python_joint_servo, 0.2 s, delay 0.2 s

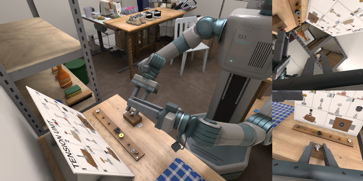R joints 27 45 -17 131 -149 91 40, 634 -347 60, 75 -2 -66, -3 -100 0, 37. L joints 50 -11 -27 71 -94 54 98, 701 -281 204, 11 -99 5, 89 12 44, 23. Torso joints 635. Base. Camera 1024 -2 600, -60 -49 -63, -60 80 -4
right.servo_j([0.476, 0.794, -0.300, 2.287, -2.607, 1.593, 0.692])
right.gripper.move(0.037)
left.servo_j([0.874, -0.195, -0.475, 1.241, -1.634, 0.941, 1.718])
left.gripper.move(0.023)
torso.move(0.635)
base.move(0.000, 0.000, 0.000)

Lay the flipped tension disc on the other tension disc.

right.servo_j([0.610, 0.798, -0.255, 2.305, -2.478, 1.682, 0.697])
left.gripper.move(0.015)
